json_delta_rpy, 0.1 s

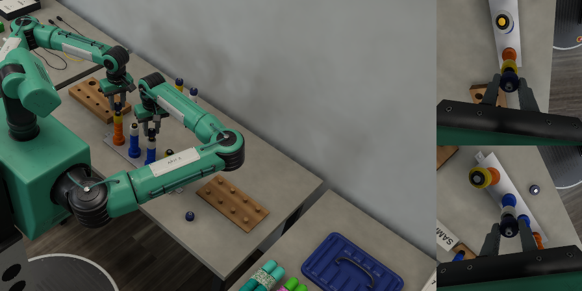R 497 -43 199, 1 0 -100, -91 41 -1, 31. L 499 138 201, 1 0 -100, -96 30 -1, 30. Base. Camera -439 -969 1477, 59 40 -71, 65 -75 12

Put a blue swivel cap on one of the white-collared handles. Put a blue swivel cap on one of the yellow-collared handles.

{"right": {"position": {"x": 0.5, "y": -0.6, "z": -3.9}, "grip": 0.21}, "left": {"position": {"x": -0.8, "y": -0.8, "z": -4.9}, "grip": 0.21}}
